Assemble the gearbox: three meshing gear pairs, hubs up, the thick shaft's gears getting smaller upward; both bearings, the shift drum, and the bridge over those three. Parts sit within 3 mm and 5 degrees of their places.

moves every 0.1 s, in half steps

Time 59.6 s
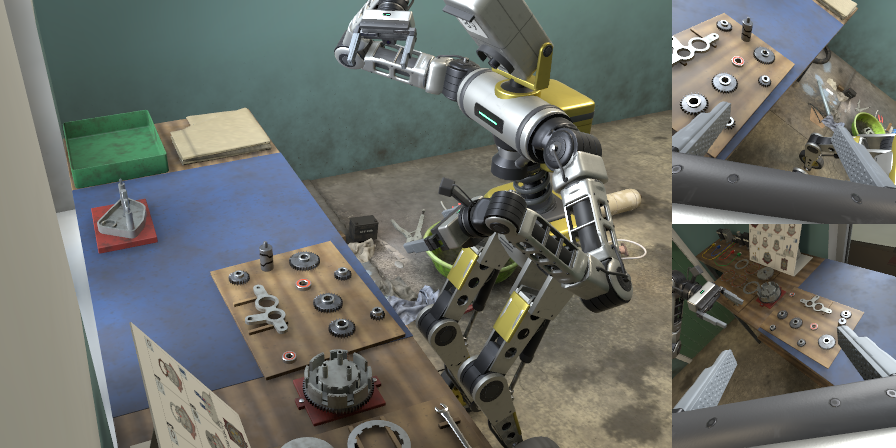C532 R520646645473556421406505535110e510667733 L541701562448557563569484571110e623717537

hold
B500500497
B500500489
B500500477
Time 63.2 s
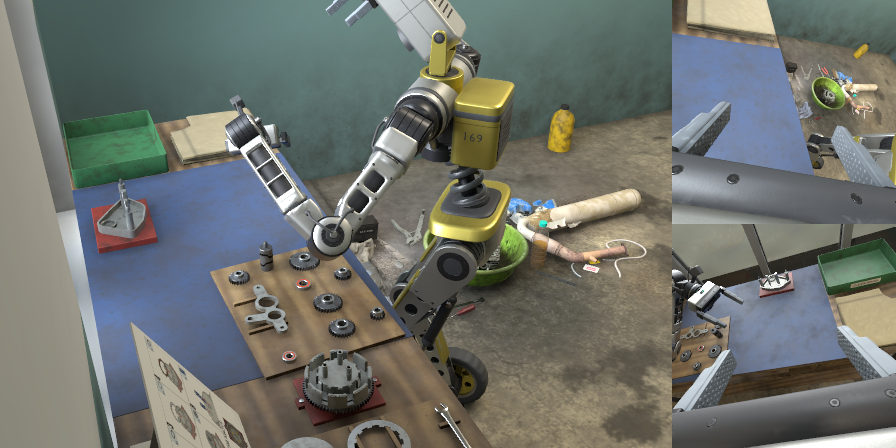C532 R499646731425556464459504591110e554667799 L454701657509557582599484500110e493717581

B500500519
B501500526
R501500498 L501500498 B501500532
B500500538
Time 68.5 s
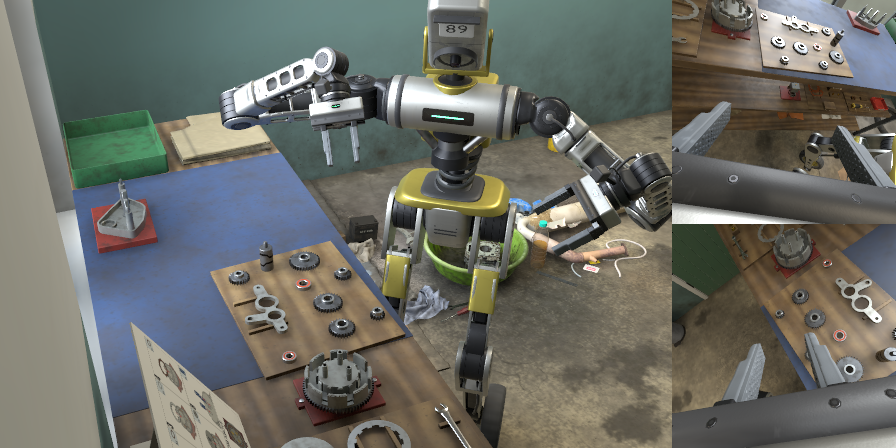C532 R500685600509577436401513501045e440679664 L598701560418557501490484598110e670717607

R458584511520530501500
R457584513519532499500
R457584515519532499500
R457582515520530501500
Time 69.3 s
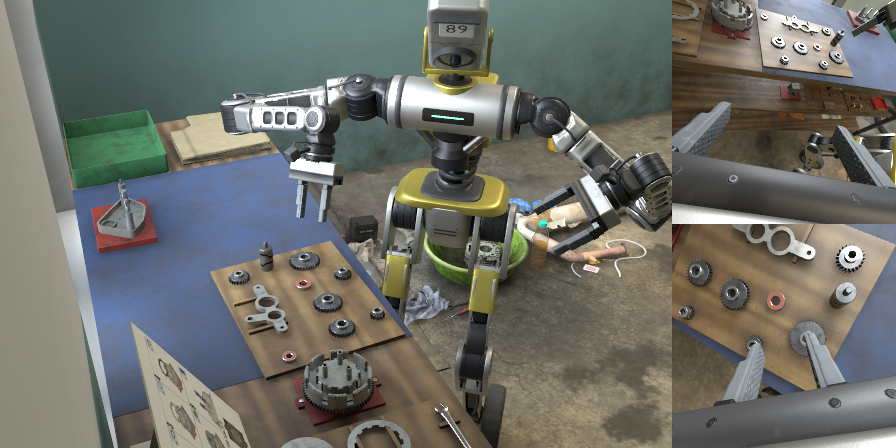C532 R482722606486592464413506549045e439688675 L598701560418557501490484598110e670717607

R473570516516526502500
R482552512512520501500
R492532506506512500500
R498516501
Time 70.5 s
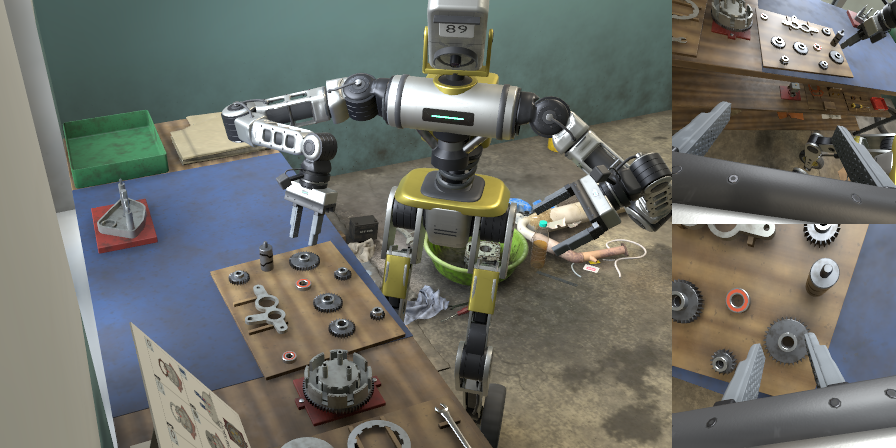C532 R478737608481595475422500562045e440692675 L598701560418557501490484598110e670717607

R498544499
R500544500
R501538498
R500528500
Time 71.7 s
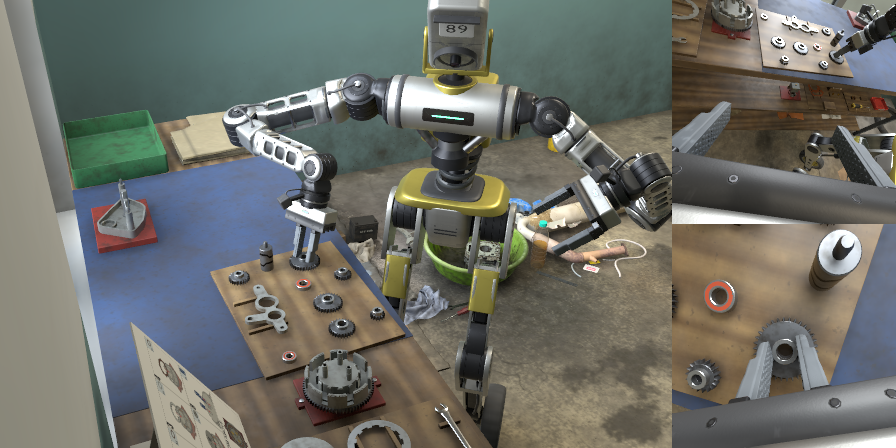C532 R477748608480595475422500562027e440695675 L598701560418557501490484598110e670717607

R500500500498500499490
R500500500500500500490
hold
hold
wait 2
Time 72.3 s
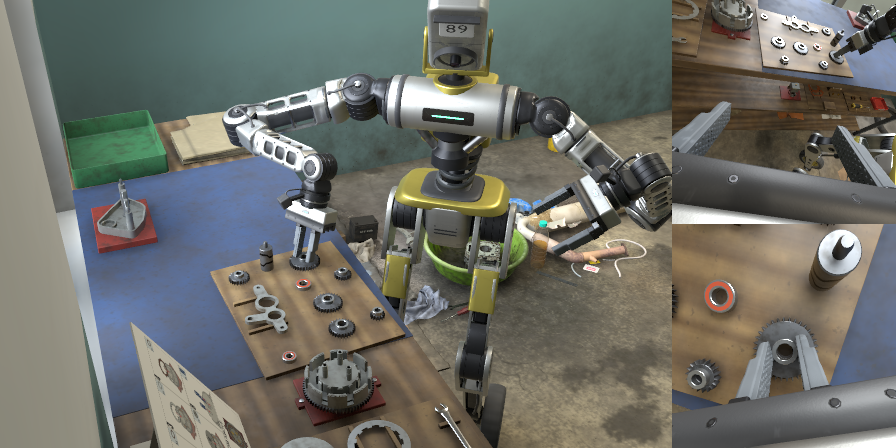C532 R477748608480595475422500562027e440695676 L598701560418557501490484598110e670717607

R500480500500502500500
R496458501500504500500
R484428506498506499500
R469410515500510500500
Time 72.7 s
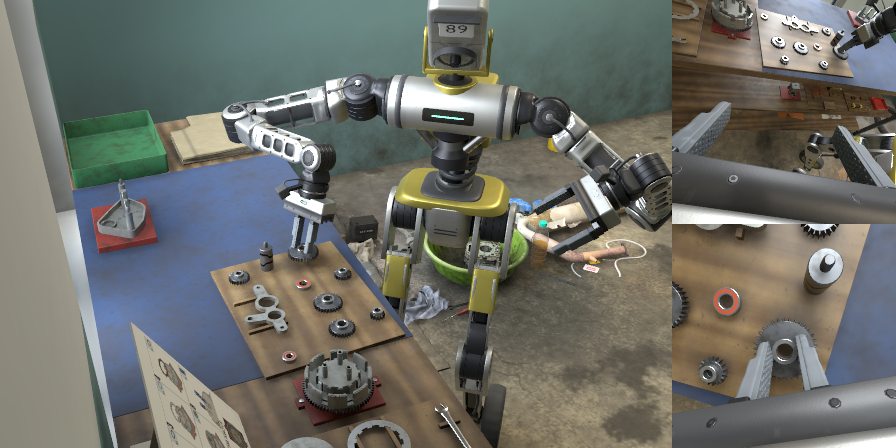C532 R476740609480595475423500564027e440692676 L598701560418557501490484598110e670717607

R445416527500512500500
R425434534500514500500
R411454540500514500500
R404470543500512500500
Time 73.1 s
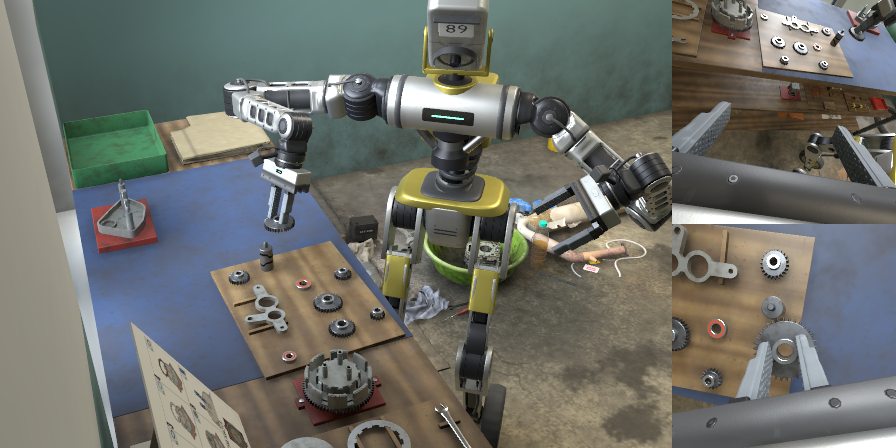C532 R461725615478595478430500571027e440682691 L598701560418557501490484598110e670717607

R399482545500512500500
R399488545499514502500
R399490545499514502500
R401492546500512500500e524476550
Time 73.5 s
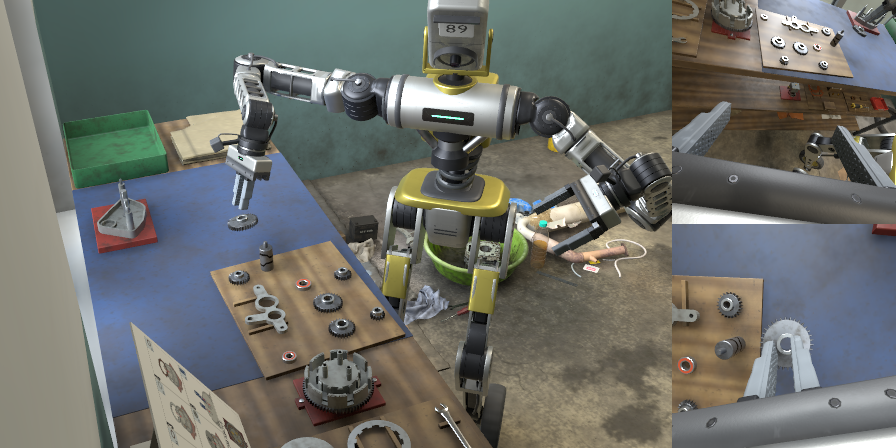C532 R439722625476595480437501578017e445672708 L598701560418557501490484598110e670717607

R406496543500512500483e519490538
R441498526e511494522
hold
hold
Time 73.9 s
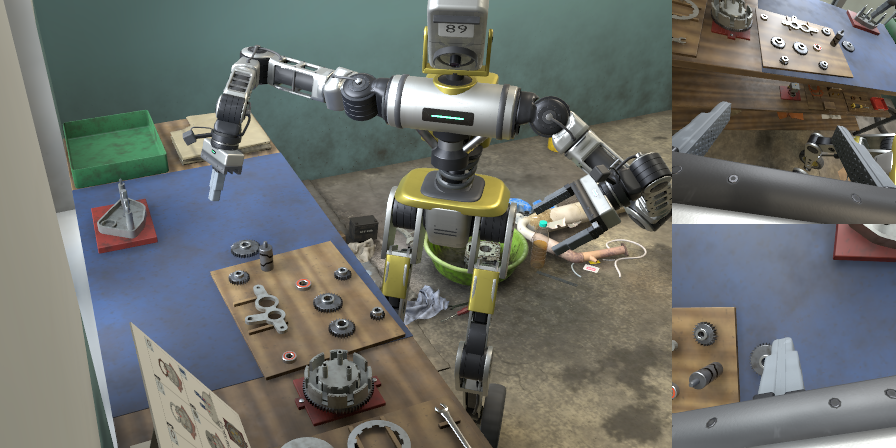C532 R426721631475595481441501581000e447670713 L598701560418557501490484598110e670717607

R505492497500500500540
R511490497500502500540
R527510491500504500540
R541538486500506500512
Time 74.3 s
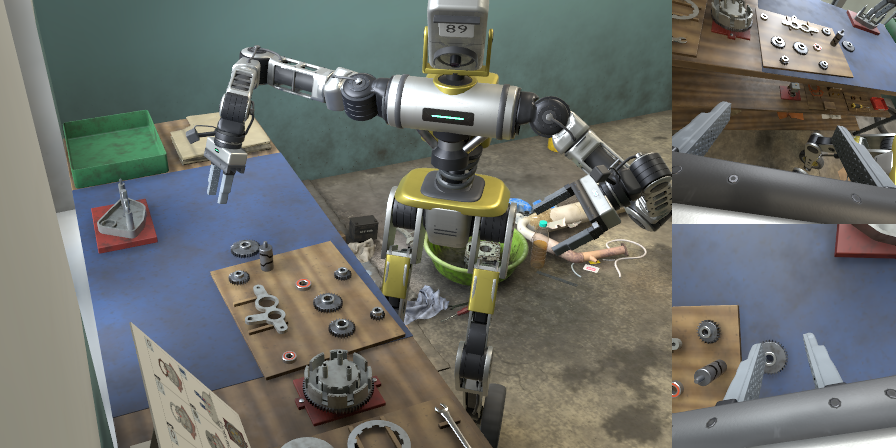C532 R429721630474595481443501582042e447671712 L598701560418557501490484598110e670717607

R546560483500506500500
R546570483499506502500
R541570484499506502500
R534562488500506500500
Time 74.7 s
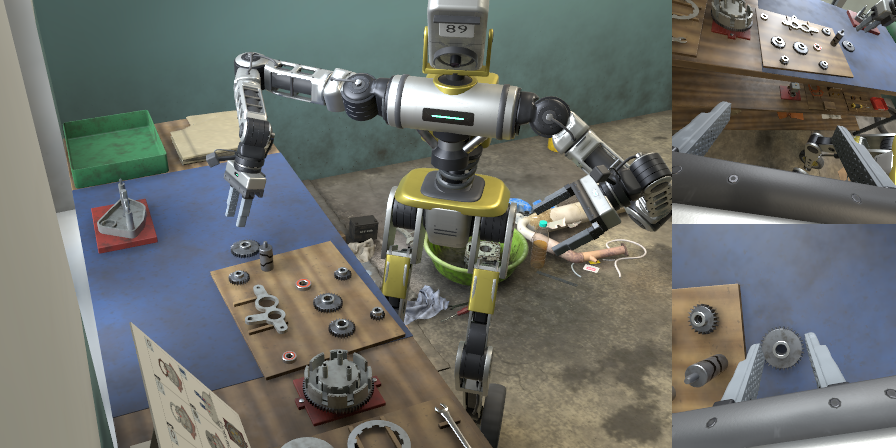C532 R438735626473595482447500585045e444673707 L598701560418557501490484598110e670717607

R520546493500504500500
R509528498500502500500
R504514499
hold
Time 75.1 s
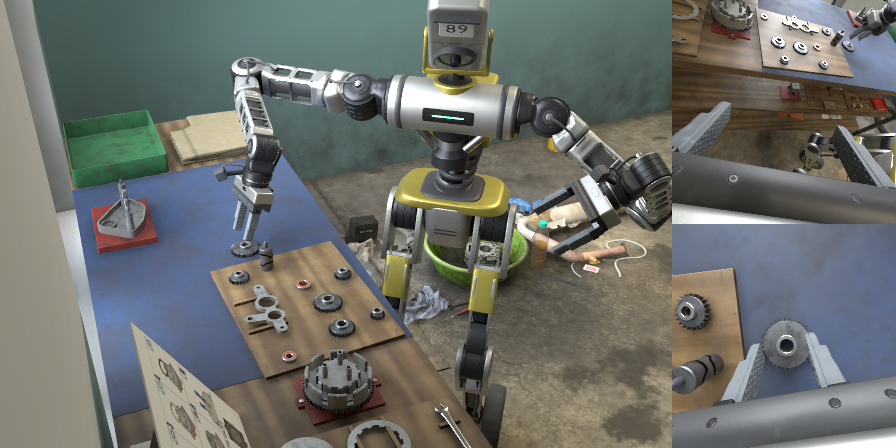C532 R441742626472595483448500586045e443675704 L598701560418557501490484598110e670717607

hold
hold
R498506501
R498516501
R498528499
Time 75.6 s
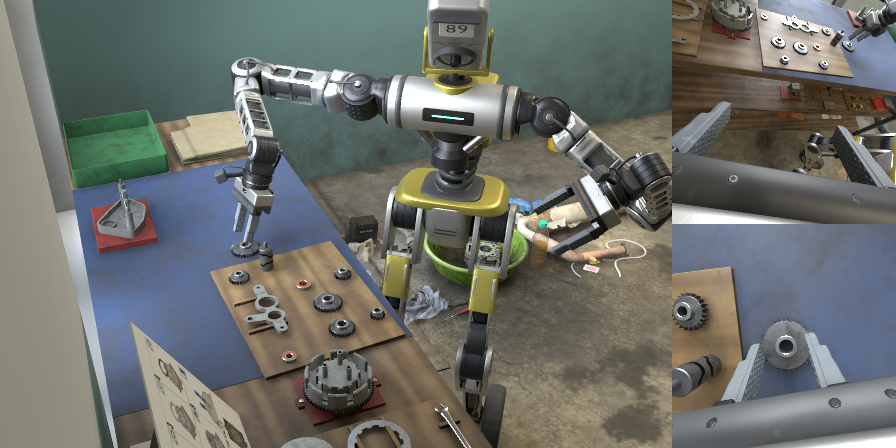C532 R441744626472595483448500586045e443675704 L598701560418557501490484598110e670717607

R501534498
R500528500
R500518500
hold
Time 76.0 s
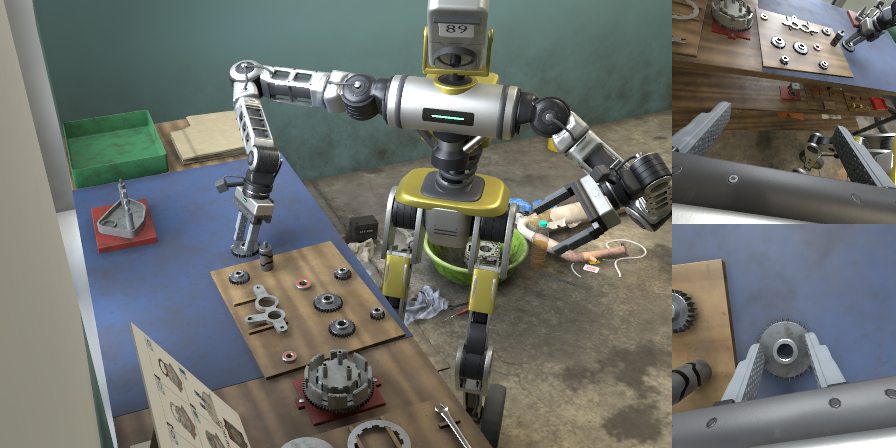C532 R441750625472595483448500586045e442677702 L598701560418557501490484598110e670717607

R500502500
R500500500
R500500500500500500460
R500500500500502500460
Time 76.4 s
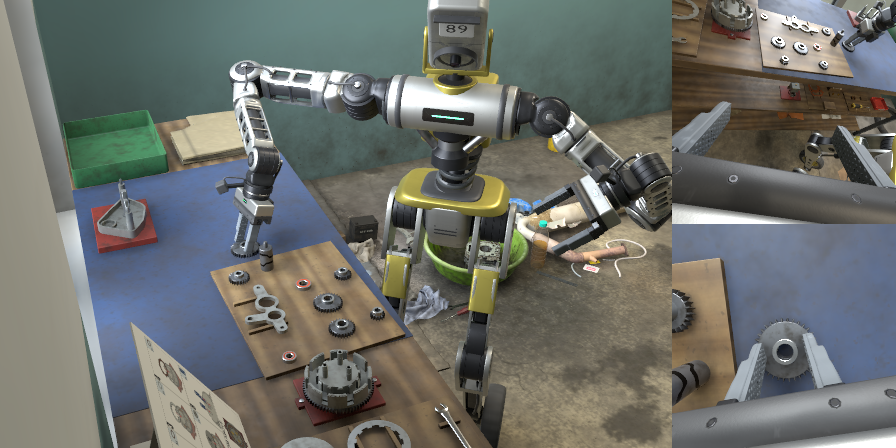C532 R441750626472595483449500586027e442677702 L598701560418557501490484598110e670717607

R500500500500500500460
hold
hold
hold
R500484500500502500500
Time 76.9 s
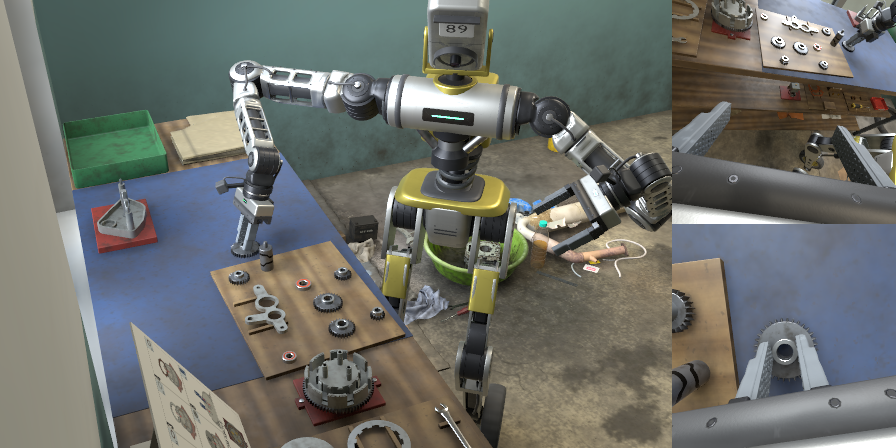C532 R441750625472595483448500586027e442677702 L598701560418557501490484598110e670717607

R495464503
R472444511500506500500
R451432522500508500500
R430436531500510500500
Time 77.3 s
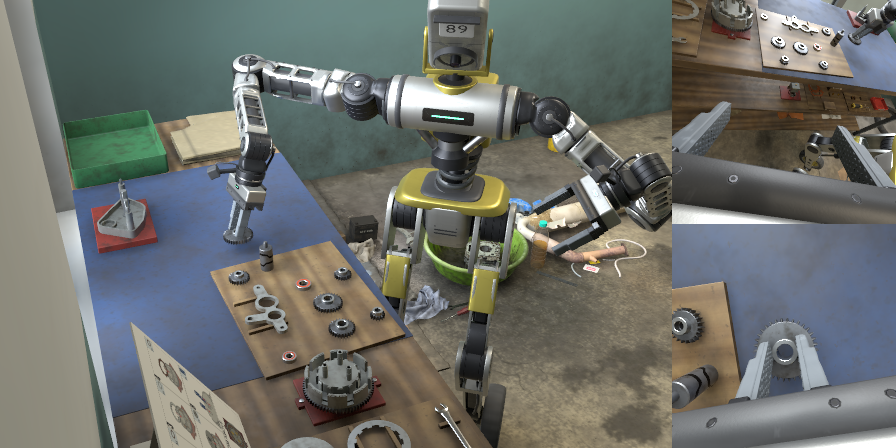C532 R436740628472595484452500588027e444673707 L598701560418557501490484598110e670717607

R418450534499510502500
R414462537499508502500e516486527
R411468538500508500500e511494520
R408472542500510500500e508496515
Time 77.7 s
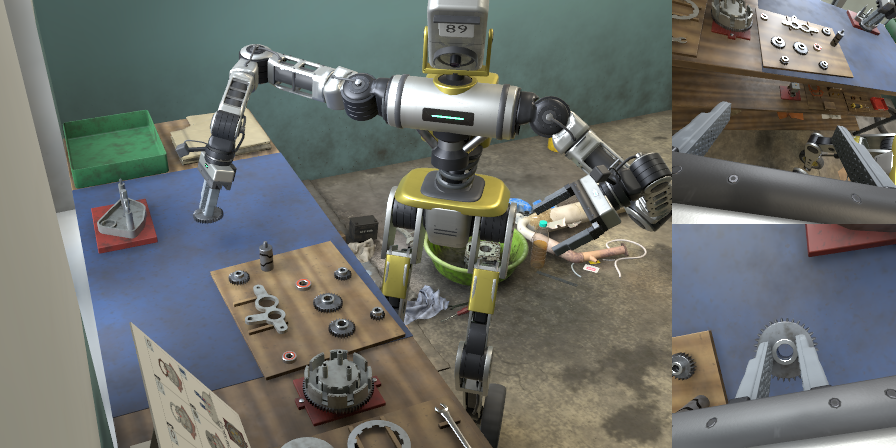C532 R417731636471595486458500591027e447669713 L598701560418557501490484598110e670717607

R406474541499510502500
R409474540499510502500
R409474540502510501500
R409474540502510501500
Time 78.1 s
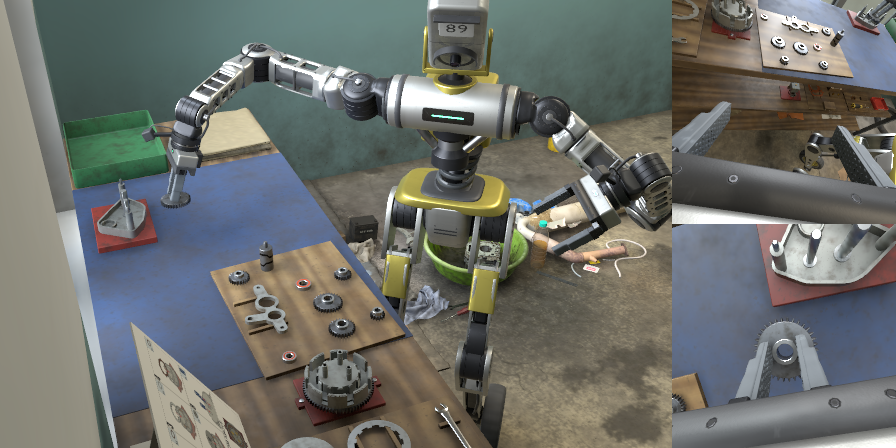C532 R397725645470595489465500594027e448669714 L598701560418557501490484598110e670717607

R409474540499510502500
R409476540499510502500
R409478540499508502500
R414486537499508502500
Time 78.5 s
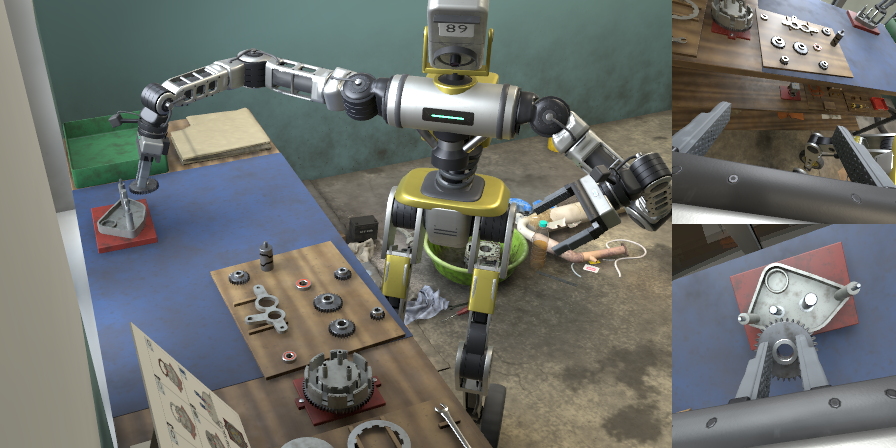C532 R376721653470595490471500596027e445672709 L598701560418557501490484598110e670717607

R423494533499508502500
R448504523502506501500
R472510513502504501500
R489508503
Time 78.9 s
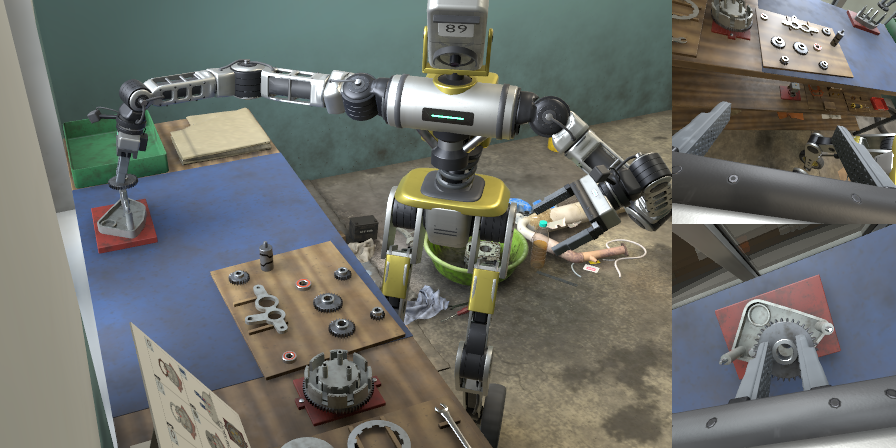C532 R364722659469595492476500597027e442676701 L598701560418557501490484598110e670717607

hold
hold
hold
R500506500
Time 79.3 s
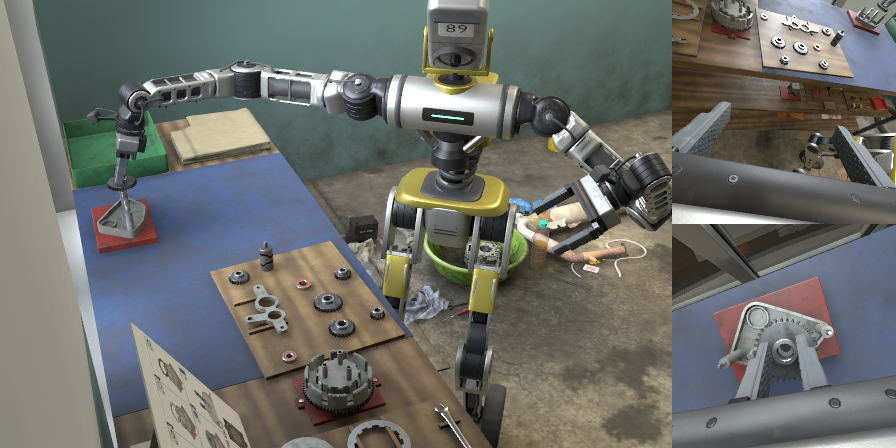C532 R364722659469595492476500597027e442676701 L598701560418557501490484598110e670717607

R501516498
R501520498
R501518498
R502518501
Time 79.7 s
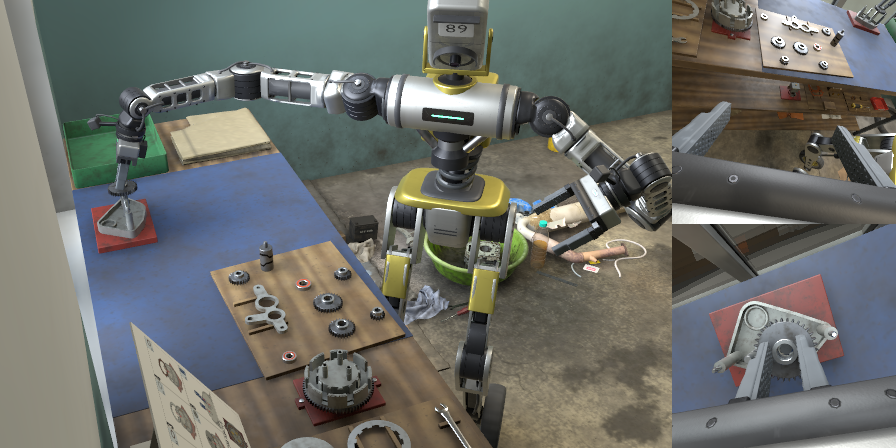C532 R364726658469595492476500597027e442676701 L598701560418557501490484598110e670717607

R502520501
R500534500
R500548500
R500554500
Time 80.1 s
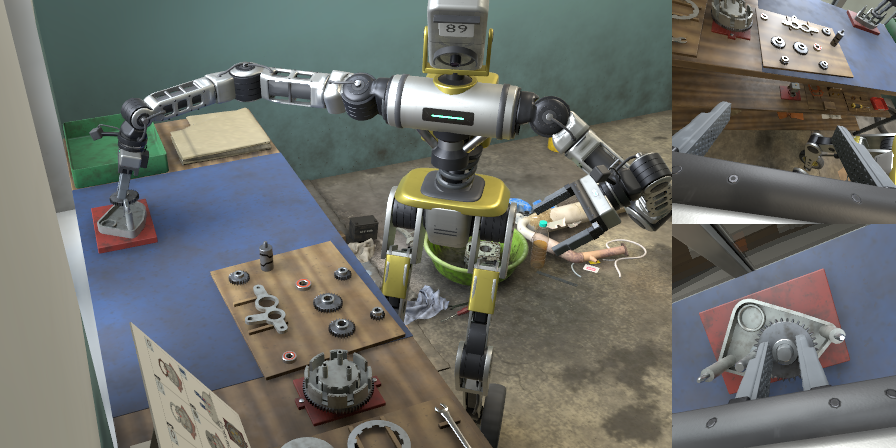C532 R364734658469595492476500597027e442677701 L598701560418557501490484598110e670717607

R502548501
R502536501
R500522500
hold
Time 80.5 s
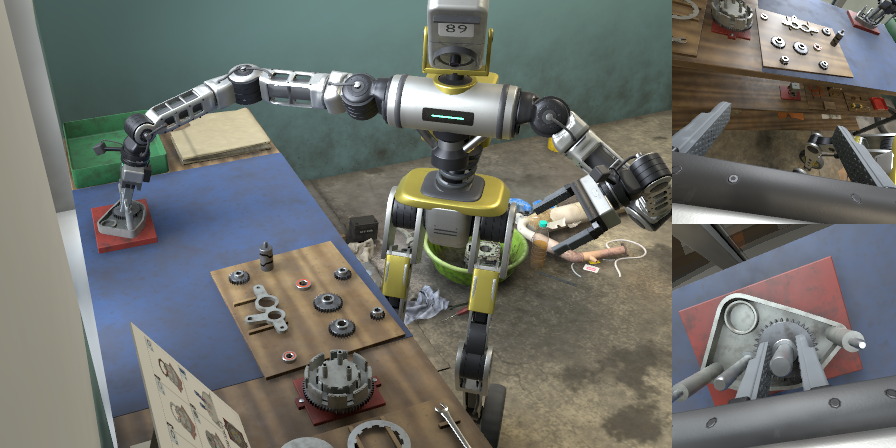C532 R364743658469595492476500597027e441678700 L598701560418557501490484598110e670717607

hold
hold
R500500500500500500510
R500500500500500500507
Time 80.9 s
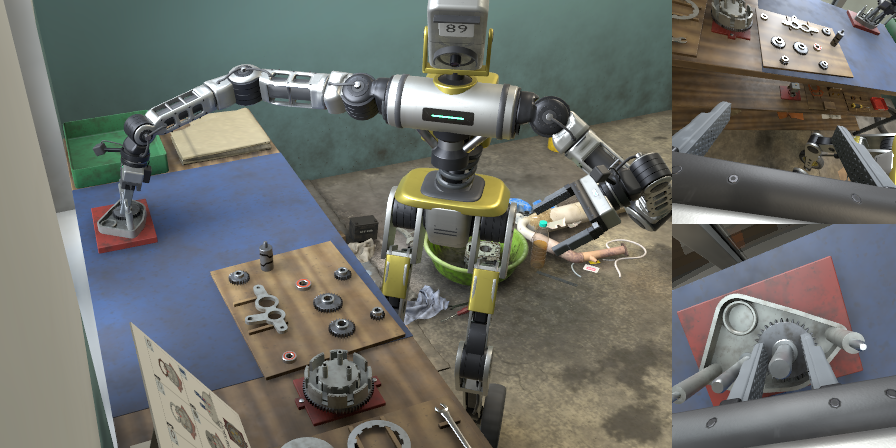C532 R364743658469595492476500597036e441678700 L598701560418557501490484598110e670717607

hold
hold
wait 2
R502480501
R502456499
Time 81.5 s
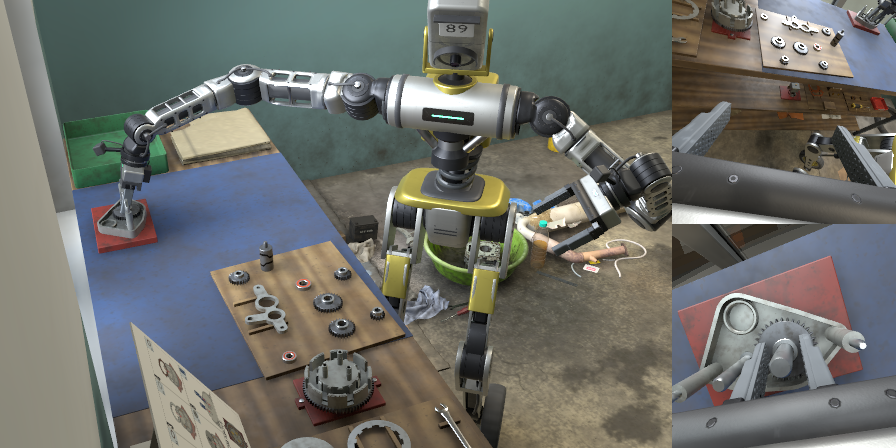C532 R364741658469595492476500597034e442678700 L598701560418557501490484598110e670717607

R500426500
R505410495500498500506
R530416479500490500500
R558438462500484500500e511486530
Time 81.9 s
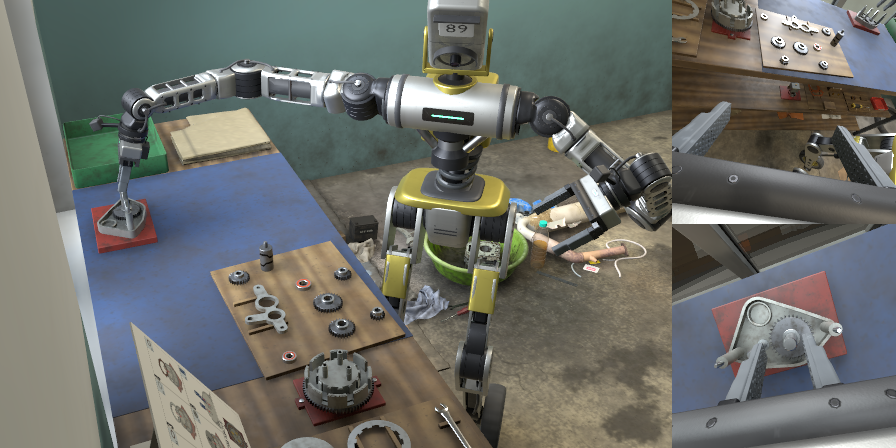C532 R367724656469595491473500596040e443675703 L598701560418557501490484598110e670717607

R578466448500482500500e511490530
R589488439500482500500
R594502436500482500500
R596510437500482500500
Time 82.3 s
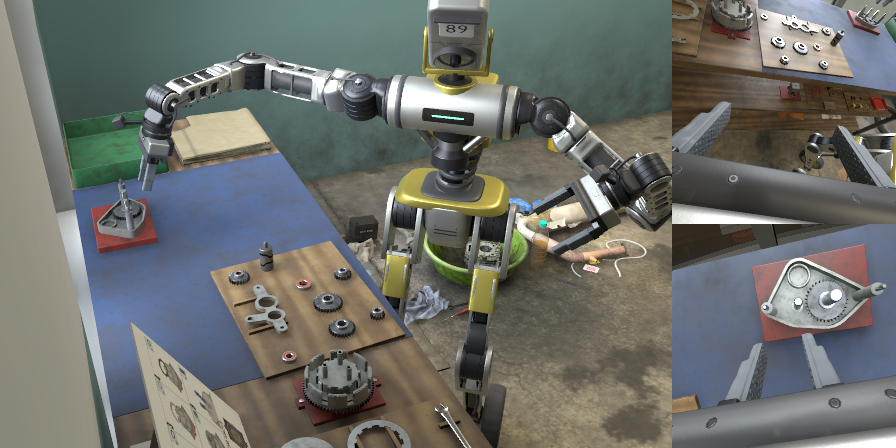C532 R385719644469594487460500592040e445672709 L598701560418557501490484598110e670717607

R596514437499482498500
R596516437499480498500
R594516436499480498500
R594514436500482500500
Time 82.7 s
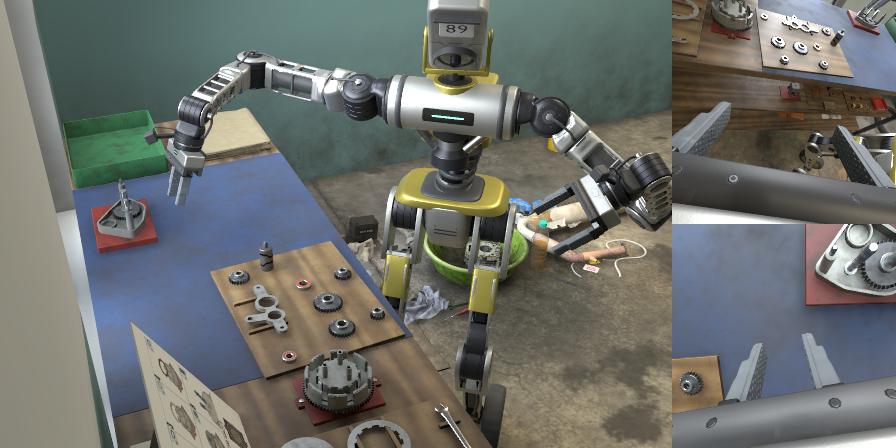C532 R406722631472594482447500585040e445672708 L598701560418557501490484598110e670717607

R594512436500482500500
R596512437498480499500
R596512437499480498500
R593512438501482498500
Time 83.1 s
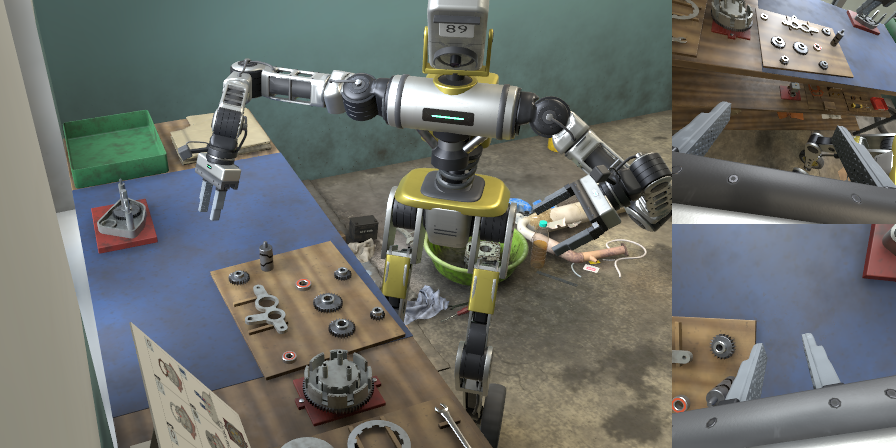C532 R427725617475594478436500577040e442676701 L598701560418557501490484598110e670717607

R593514438500482500500
R594512436500482500500
R594512436500480500500e490534423
R593512438500480500500e495530418
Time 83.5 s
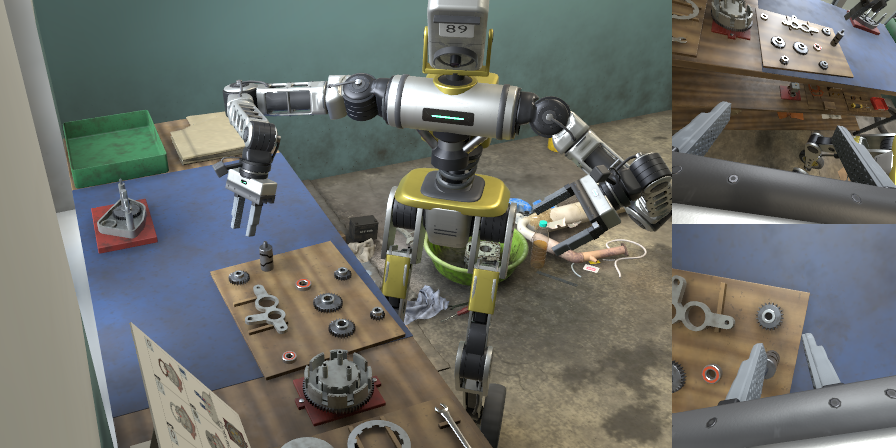C532 R447728603478594475426500567040e439685686 L598701560418557501490484598110e670717607

R593510438498482499500e502534416
R593512438498482499500
R595514439500482500500
R596514437500482500500
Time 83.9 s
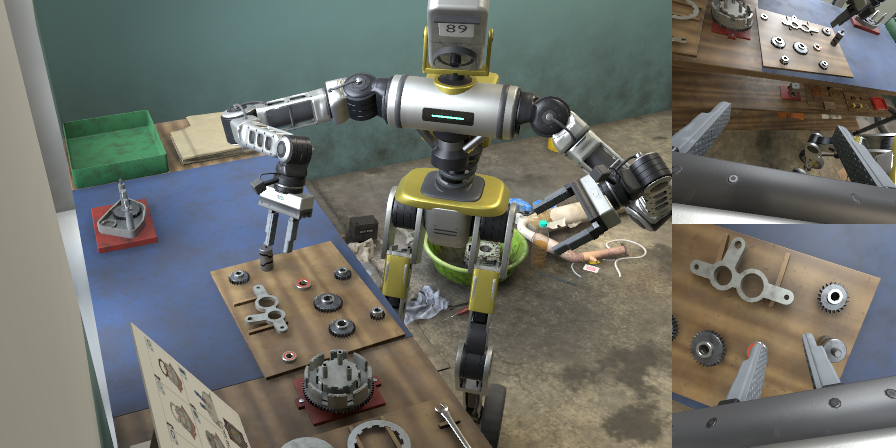C532 R468730590481594472417500556040e441692666 L598701560418557501490484598110e670717607

R594512436498480499500
R593510438498480499500
R593510438500482500500
R593512438499482502500
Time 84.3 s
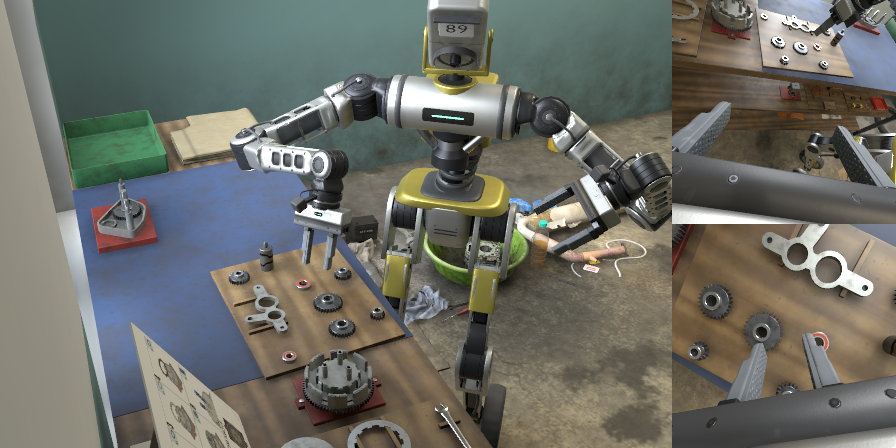C532 R489733576485594469410500544040e450698645 L598701560418557501490484598110e670717607

R595514439498482501500
R595514440498480499500
R588518443500482500500
R579520446500484500500
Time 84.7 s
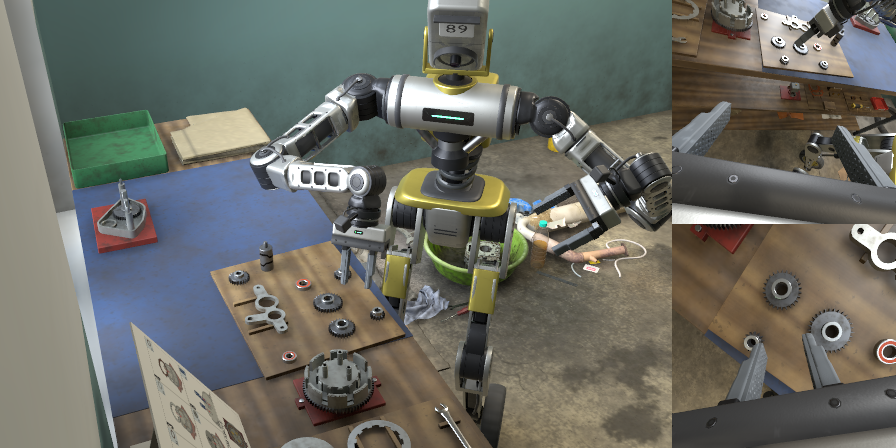C532 R509736563489594467405499531040e463700629 L598701560418557501490484598110e670717607

R555522463498488499500
R532520480498492499500
R512512493
hold
